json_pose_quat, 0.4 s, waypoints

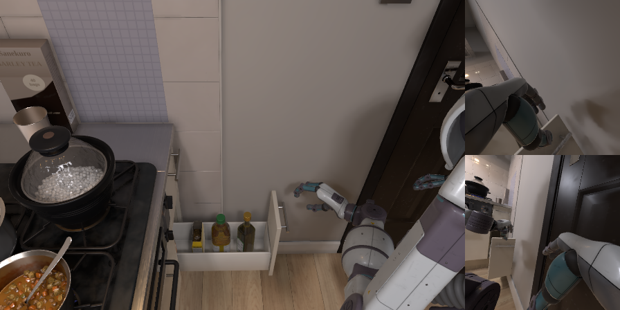R 150 -263 379, 43 45 -78, 88 -3 47, 119, tips 21 -14 152, 30 130 154, 6 130 154. L 496 69 383, 69 12 -71, -70 -11 -70, 51, tips 22 -22 153, 30 -93 155, 6 -93 154. Camera 133 872 1396, 49 -53 -69, -72 -69 1
{"right": {"position": [0.150, -0.263, 0.379], "rotation": [0.007, 0.637, 0.696, 0.331], "gripper": 0.119, "thumb": [0.021, -0.014, 0.152], "index": [0.030, 0.130, 0.154], "middle": [0.006, 0.130, 0.154]}, "left": {"position": [0.496, 0.069, 0.383], "rotation": [0.292, -0.706, 0.599, -0.241], "gripper": 0.051, "thumb": [0.022, -0.022, 0.153], "index": [0.030, -0.093, 0.155], "middle": [0.006, -0.093, 0.154]}}

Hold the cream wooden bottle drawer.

{"right": {"middle": [0.006, 0.130, 0.155]}, "left": {"position": [0.496, 0.071, 0.289], "rotation": [0.348, -0.680, 0.577, -0.288], "thumb": [0.022, -0.021, 0.153], "index": [0.030, -0.094, 0.155]}}
